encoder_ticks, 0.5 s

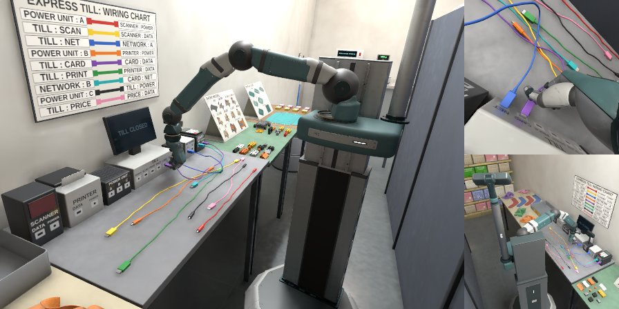R joints 71 71 67 43 -164, 237 -601 841, 3 -60 -80, -4 80 -60, 0, tips 54 53 113, 21 49 122, 5 37 70. Torso joints 752. Base. Camera 1053 211 1343, -80 -49 -36, -54 84 5
2861,2852,2809,2534,182,0,54,53,113,21,49,122,5,37,70,752,0,0,2048

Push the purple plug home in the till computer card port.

2864,2875,2754,2564,178,0,54,53,113,20,27,108,6,37,71,752,0,0,2048
